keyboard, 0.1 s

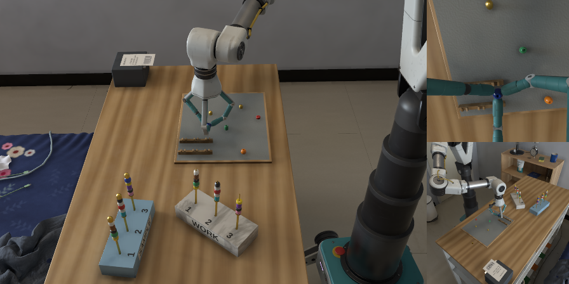R -44 885 1046, 0 100 0, 80 0 -60, 11, tips 0 -12 167, 10 6 167, -10 6 167. Base. Camera 1729, -2 66 75, 100 4 0

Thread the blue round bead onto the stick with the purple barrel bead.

> d4 r8 s22 q2 x11
